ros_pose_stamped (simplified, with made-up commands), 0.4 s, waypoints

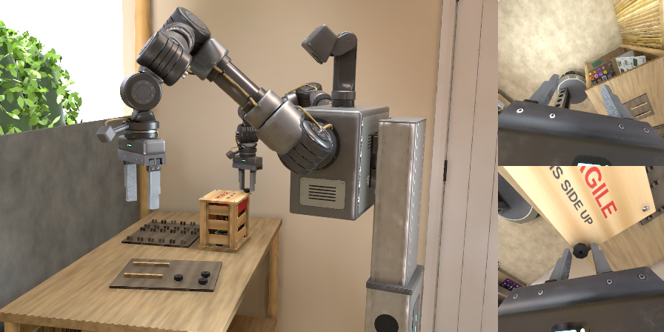R 530 -435 208, 0 0 -100, 98 -21 0, 38. L 280 610 383, -1 0 -100, 89 -46 -1, 80. Base. Camera -362 1524 618, 41 -90 -15, -91 -41 2
right_pose: {position: {x: 0.5298, y: -0.4347, z: 0.2076}, orientation: {x: -0.778, y: -0.628, z: 0.001, w: 0.001}}
right_gripper: {position: 0.0375}
left_pose: {position: {x: 0.2796, y: 0.6103, z: 0.3827}, orientation: {x: -0.853, y: -0.522, z: 0.003, w: 0.002}}
left_gripper: {position: 0.0799}
base: {forward: 0.0000, left: 0.0000, turn_left: 0.000}

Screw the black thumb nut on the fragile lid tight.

right_pose: {position: {x: 0.5295, y: -0.4347, z: 0.2072}, orientation: {x: -0.817, y: -0.576, z: 0.002, w: 0.001}}
right_gripper: {position: 0.0000}
left_pose: {position: {x: 0.2797, y: 0.6106, z: 0.3826}, orientation: {x: -0.853, y: -0.522, z: 0.003, w: 0.001}}
base: {forward: -0.0002, left: 0.0000, turn_left: 0.000}
